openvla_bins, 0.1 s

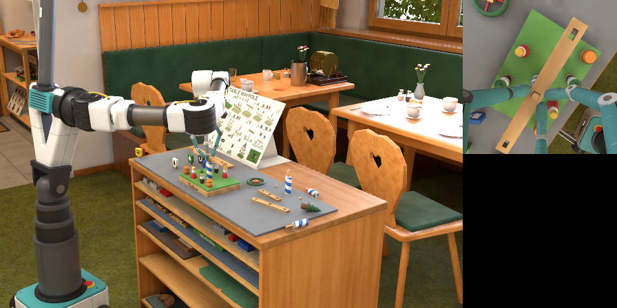R -91 8 2267, 6 94 34, -82 24 -52, 17, tips 0 -21 199, 9 8 197, -9 8 197. Base. Camera 1628, 0 -95 -32

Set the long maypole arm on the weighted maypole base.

128 129 129 128 128 128 4 128 128 128 128 128 128 128 128 128 128 128 128
